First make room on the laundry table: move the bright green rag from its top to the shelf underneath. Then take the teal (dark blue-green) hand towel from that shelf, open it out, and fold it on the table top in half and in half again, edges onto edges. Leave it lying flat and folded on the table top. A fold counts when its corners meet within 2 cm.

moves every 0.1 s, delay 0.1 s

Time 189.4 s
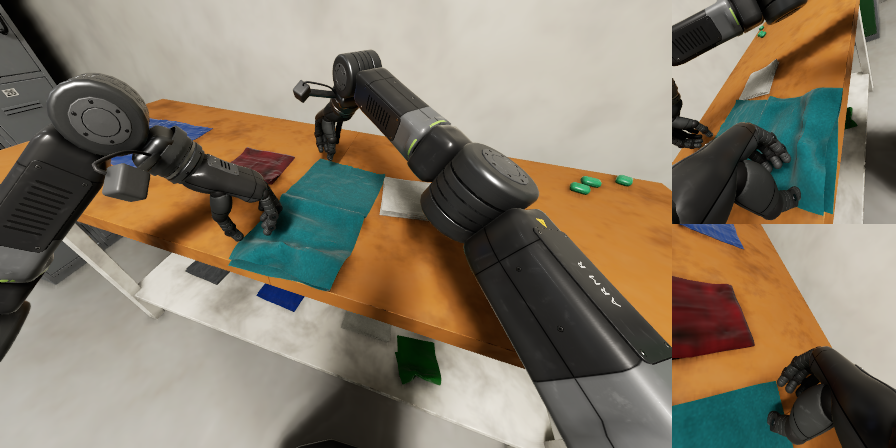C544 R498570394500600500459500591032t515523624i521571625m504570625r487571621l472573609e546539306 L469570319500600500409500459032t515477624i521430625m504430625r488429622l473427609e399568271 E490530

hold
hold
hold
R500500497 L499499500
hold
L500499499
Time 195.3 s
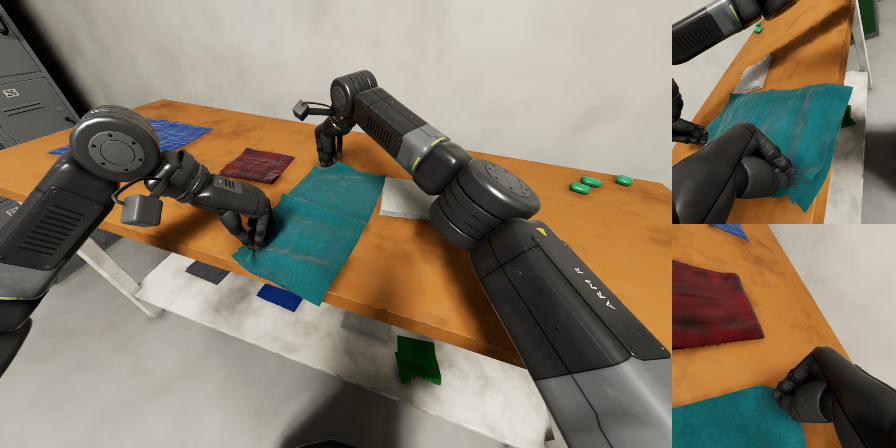C544 R498578393500600500460500591000t513547623i521551626m502547625r487547622l472549610e551544307 L468577318500600500409500459000t513459626i522449626m503449626r487454622l473451609e398572269 E490530

R503489498 L503489499
R505479497 L505479498
R506473497 L506474497
R505477496 L505477497
R503486497 L503485498
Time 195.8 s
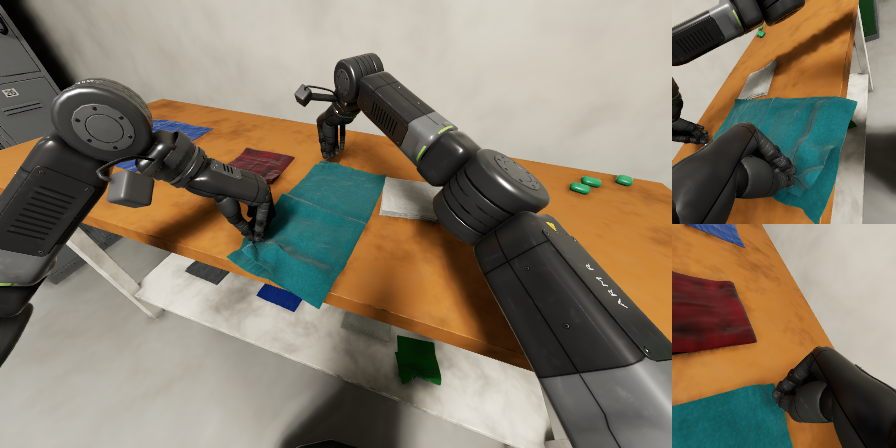C544 R499570393500600500460500591000t513547623i521551626m502547625r487547622l472549610e551541307 L470570318500600500409500459000t513459626i522449626m503449626r487454622l473451609e399568271 E490530

hold
Rt502496501i500499499m502503500r500504500l500504500
hold
Ri500498499
R501498498t502513495i499490497m500498499
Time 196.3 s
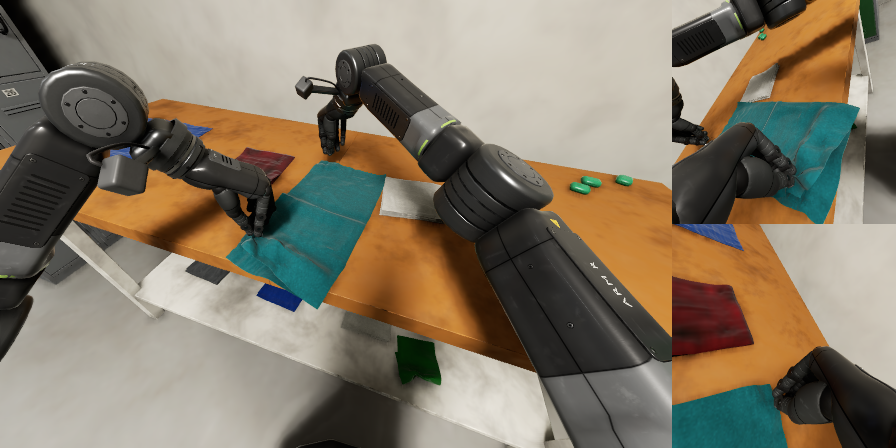C544 R500568393500600500460500591000t515544624i521553626m504549625r487551622l472552610e551539307 L470568317500600500409500459000t513459626i522449626m503449626r487454622l473451609e400566272 E490530

R501498498t501511496i499492497m500498499
R501498498t500502499i500497499m499500500 L501499499
R501498498t500499500i500498499m500501500
hold
hold
